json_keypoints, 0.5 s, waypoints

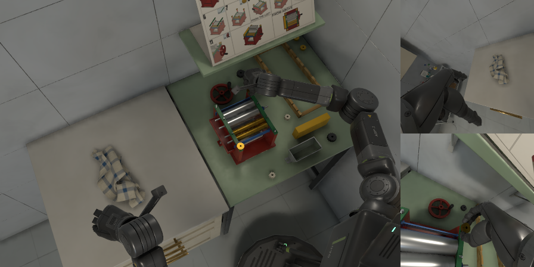R 504 -512 150, 1 -1 -100, 62 -78 2, 21, tips 15 29 125, 24 63 125, 7 65 126, -10 43 56, -22 42 51. L 596 152 387, 0 0 -100, -100 0 0, 96, tips 15 12 123, 21 -106 124, 4 -106 125, -13 -107 122, -28 -104 102. Base. Camera 310 201 1329, 22 -36 -91, -89 -45 -3
{"right": {"points": [502.6, -510.6, 270.4, 491.2, -496.4, 150.1, 516.4, -528.2, 150.8], "thumb": [15.0, 28.7, 124.6], "index": [23.8, 63.3, 125.3], "middle": [6.8, 65.3, 125.5], "ring": [-9.9, 43.4, 56.0], "little": [-21.8, 42.1, 51.2]}, "left": {"points": [596.3, 151.4, 507.1, 538.0, 151.6, 387.2, 654.0, 151.6, 386.9], "thumb": [15.0, 12.0, 123.1], "index": [21.1, -105.7, 124.2], "middle": [4.0, -106.2, 125.3], "ring": [-12.6, -106.9, 121.5], "little": [-28.1, -104.4, 102.2]}, "base": [0.0, 0.0, 0.000]}

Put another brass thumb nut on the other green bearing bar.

{"right": {"points": [502.1, -510.8, 268.8, 486.4, -492.0, 148.4, 519.2, -533.4, 149.3], "thumb": [15.1, 22.8, 124.5], "index": [23.7, 69.9, 125.3], "middle": [6.8, 71.4, 125.4], "ring": [-9.9, 43.4, 59.0], "little": [-21.8, 42.1, 54.2]}, "left": {"points": [596.2, 151.6, 507.2, 537.8, 151.7, 387.4, 653.8, 151.7, 387.0]}, "base": [-0.1, 0.0, 0.000]}
